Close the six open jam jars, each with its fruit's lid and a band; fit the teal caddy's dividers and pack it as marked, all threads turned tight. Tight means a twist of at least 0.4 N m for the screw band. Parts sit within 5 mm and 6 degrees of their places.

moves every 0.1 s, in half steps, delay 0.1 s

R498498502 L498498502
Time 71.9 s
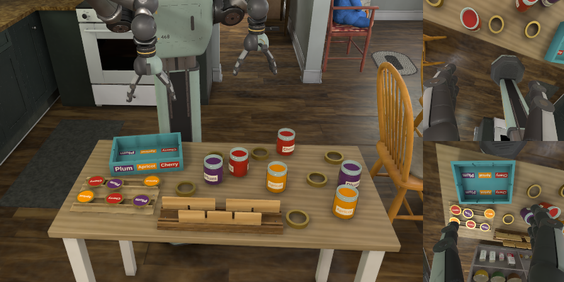C533 R447653550500600501598500518126t500425645i523574647m500574647r477574647e388562595 L540651599500600499402500483126t500576645i523426647m500426647r477426647e583561659

R498496502 L498494502
R498488502e504490498 L498486502e498488496
R498474504e502478498 L498476502e498476496
R498464504e502468498 L498464502e498466496
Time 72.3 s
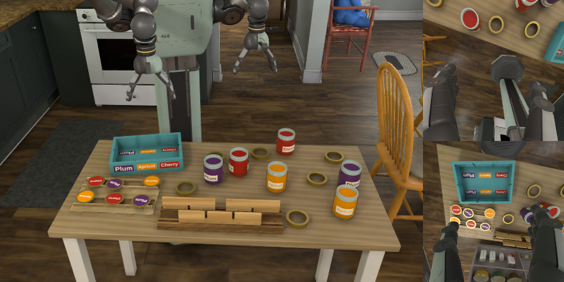C533 R447651550500600501598500518126t500425645i523574647m500574647r477574647e389561596 L540649599500600500402500483126t500576645i523426647m500426647r477426647e583560660

R498454502e504462498 L498454504e498460498
R498450502e506458500 L498448504e496456500
R500454502e504460500 L498454502e496458498
R498458502e504462498 L500460502e498460496
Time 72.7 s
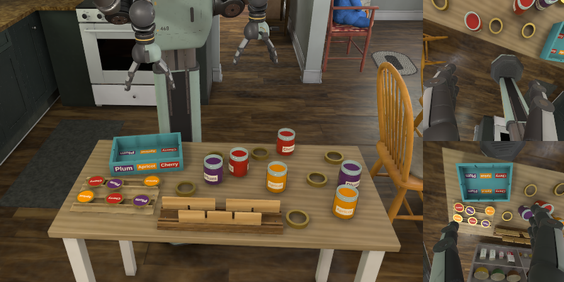C533 R447641550500600501598500518126t500425645i523574647m500574647r477574647e389552596 L540639599500600499402500483126t500576645i523426647m500426647r477426647e583552660

R498460502e504462498 L500460502e498460494
R498462502e502462496 L498460502e498460494
R498460504e502462496 L498460502e498460494
R498458504e504460498 L498458502e498458496
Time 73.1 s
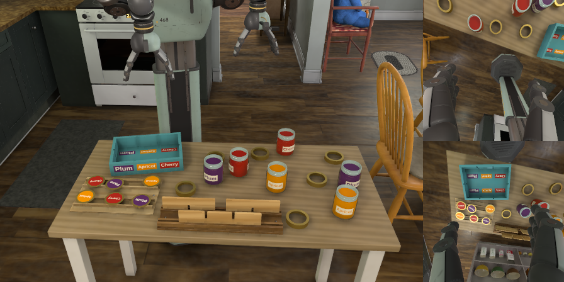C533 R447632550500600501598500518126t500425645i523574647m500574647r477574647e389544596 L540630599500600500402500483126t500576645i523426647m500426647r477426647e583543660

R498456502e504460498 L498456502e498458496
R498456502e504460498 L498456504e498458496
R500458502e504460498 L498458502e498458494
R498460502e504462496 L498460502e498460494
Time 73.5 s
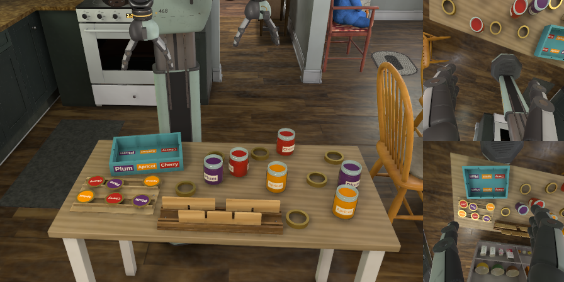C533 R447623550500600501598500518126t500425645i523574647m500574647r477574647e389534596 L540621599500600500402500483126t500576645i523426647m500426647r477426647e583534660

R498460502e502462496 L498458502e498460494
R498456502e502460498 L498456502e498458496
R498458504e504460498 L498458504e498458496
R498460504e504462498 L498460504e498460496
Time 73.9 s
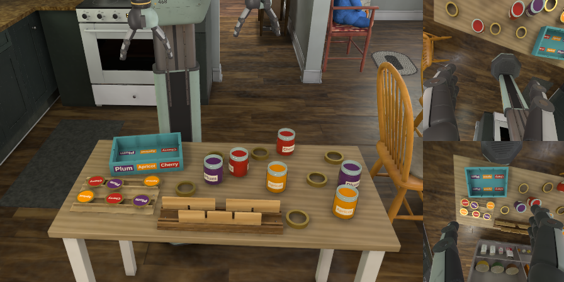C533 R447614550500600501598500518126t500425645i523574647m500574647r477574647e389525596 L540612599500600500402500483126t500576645i523426647m500426647r477426647e583524660

R498464504e504464496 L498464502e500462494
R498474502e502470492 L498474502e501468490
R498486502e502484494 L498486502e500482492
hold
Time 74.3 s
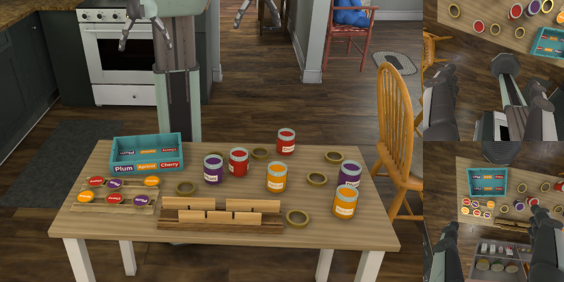C533 R447607550500600501598500518126t500425645i523574647m500574647r477574647e388517596 L540606599500600500402500483126t500576645i523426647m500426647r477426647e583516660

hold
hold
hold
hold
B502502498
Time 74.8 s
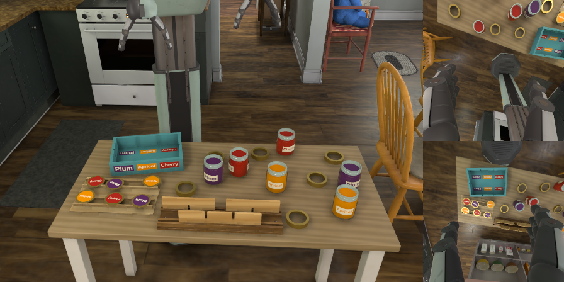C533 R447607550500600501598500518126t500425645i523574647m500574647r477574647e388517595 L540606599500600500402500483126t500576645i523426647m500426647r477426647e583516660

B509508494
B518515489
B526523484
B534529479
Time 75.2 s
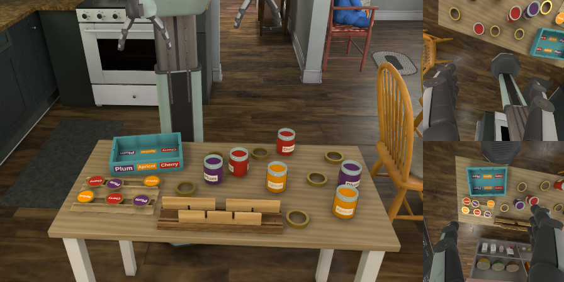C533 R447607549500600501599499516126t500425645i523574647m500574647r477574647e391517593 L541605596500600499401500484126t500576645i523426647m500426647r477426647e586516654

B540534475
B545538472
B548541469
B550542468
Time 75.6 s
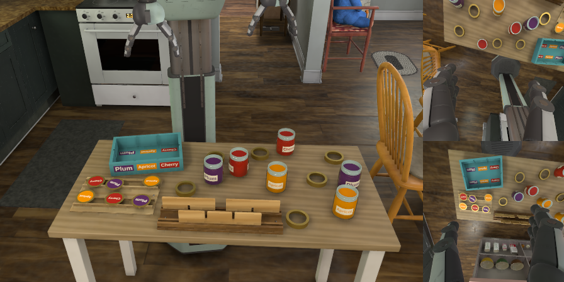C533 R455608534500600501600500509126t500425645i523574647m500574647r477574647e401517584 L552606574500600500400500492126t500576645i523426647m500426647r477426647e600516630

B549541468
B548540469
B544537472
B539533476
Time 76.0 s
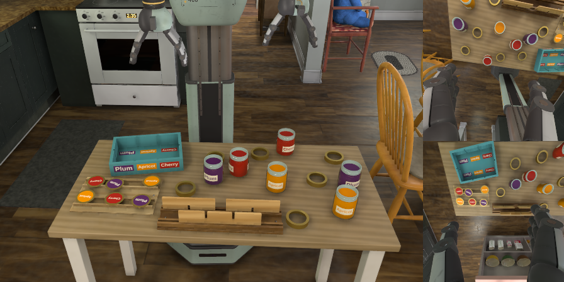C533 R462607517500600501600500499126t500425645i523574647m500574647r477574647e412517572 L562606547500600500400500501126t500576645i523426647m500426647r477426647e615516599

B533528479
B525522483
B517515488
B508507495
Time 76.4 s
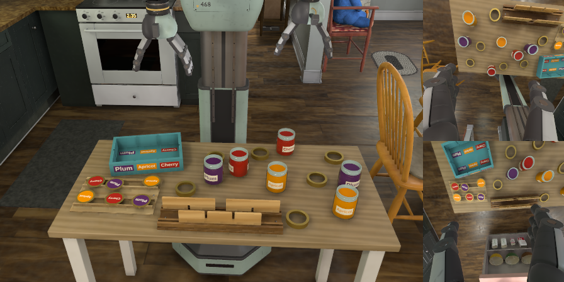C533 R466608504500600501600500493126t500425645i523574647m500574647r477574647e419517563 L567606528499600500400499508126t500576645i523426647m500426647r477426647e624516576

hold
hold
hold
hold
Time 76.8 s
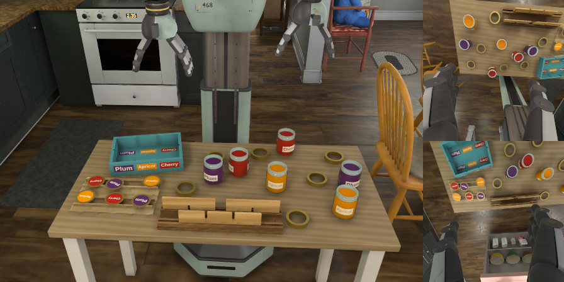C533 R465607503500600501600500492126t500425645i523574647m500574647r477574647e420516562 L567605526500600500400500509126t500576645i523426647m500426647r477426647e625516573

hold
hold
L502498502500498500500
L506496504498496500500
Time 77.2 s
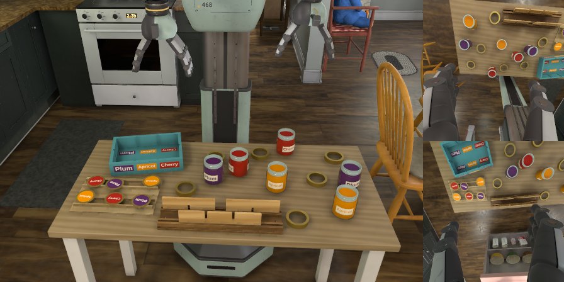C533 R466608502500600501600500492126t500425645i523574647m500574647r477574647e420517562 L568606526500600500400500509126t500576645i523426647m500426647r477426647e625516573

L512496503498492502500
L522496499498486502500e511504513
L530498496496480502500e515502519
L536498492496476504500e521506523
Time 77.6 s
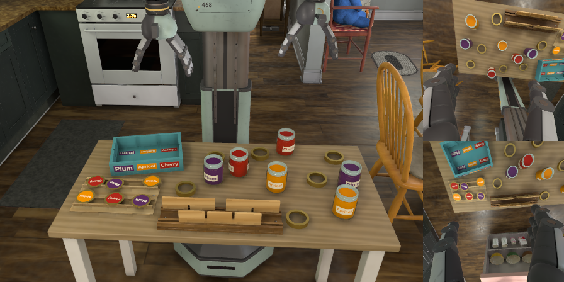C533 R466607503500600501600500492126t500425645i523574647m500574647r477574647e420517562 L571605525499600499400499502126t500576645i523426647m500426647r477426647e628517575

L542500492496472506500e527512528
L548502495496468506500e528516530
L550504497496466506500e532520534
L552508499496462508500e534526536
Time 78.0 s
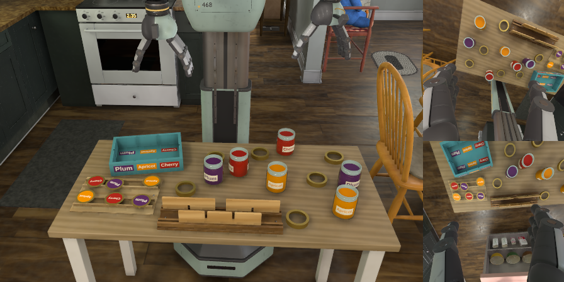C533 R466607503500600501600500492126t500425645i523574647m500574647r477574647e420517562 L580606523495600495402494481126t500576645i523426647m500426647r477426647e634519582

L554514501495458510500e538532538
L554520503497456512500e538538538
L552526505499456514500e538544538
L546532507501456516500e538552536
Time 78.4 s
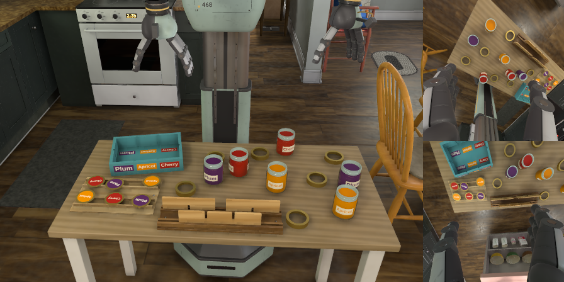C533 R466607503500600501600500492126t500425645i523574647m500574647r477574647e420517562 L592609522489599490413486453126t500576645i523426647m500426647r477426647e643527591

L537540510501456518500e534560532
L527550512503456518500e533566528
L513556511507456520500e529572520
L499562510509458523500e523574513
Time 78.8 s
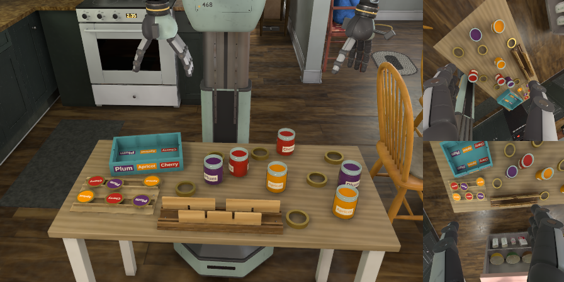C533 R466607503500600501600500492126t500425645i523574647m500574647r477574647e420517562 L601618523479597486436476427126t500576645i523426647m500426647r477426647e651541599

L485566509511462523500e518582503
L471568508513466523500e514590495
L456570508515470521500e509592482
L440570507517474519500
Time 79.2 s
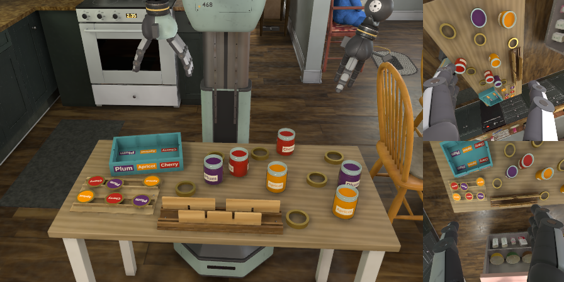C533 R466607503500600501600500492126t500425645i523574647m500574647r477574647e420517562 L599633524466593486466474410126t500576645i523426647m500426647r477426647e656559601

L426568506519478519500e496590460
L414564505519482517500e487590451
L402556505519486513500e479580441
L397552508519490511500e472570432
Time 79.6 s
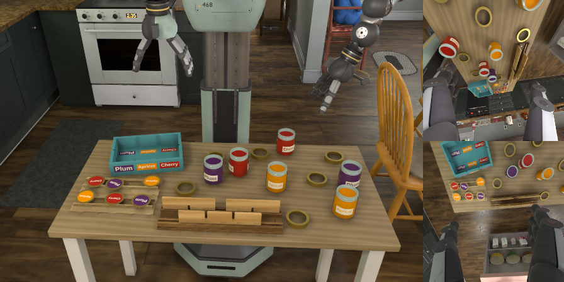C533 R466607503500600501600500492126t500425645i523574647m500574647r477574647e420517562 L584648525455589492485484402126t500576645i523426647m500426647r477426647e655578593

L397542508518494507500e466556428
L397538512516496501500e460546424
L401534515514500497500e455532417
L409532519514502495500e450526419
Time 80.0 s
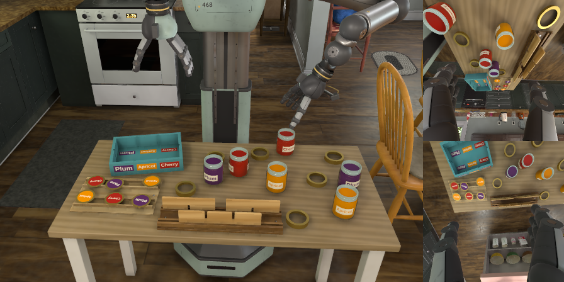C533 R466607503500600501600500492126t500425645i523574647m500574647r477574647e420517562 L561659527450587502492498400126t500576645i523426647m500426647r477426647e647590578

R498498504 L419528520511502491500e448514421
L431526520509504486500e446502423
L441524519505504484500e444492425
L453522517503504482500e442484429
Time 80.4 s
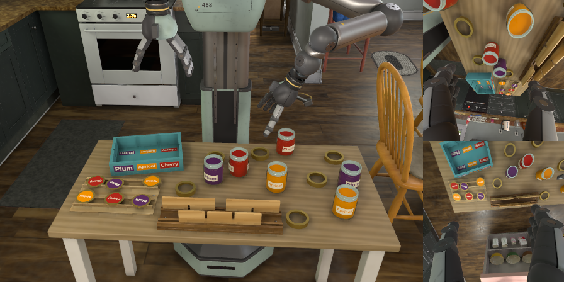C533 R466607503500600501600500492126t500425645i523574647m500574647r477574647e420517562 L543666530456589511490507401126t500576645i523426647m500426647r477426647e636593561

L463520514501504480500e442478433
L475520509497502478500e445474441
L488518505495502478500e447468447
L496516502495502480500e449464453
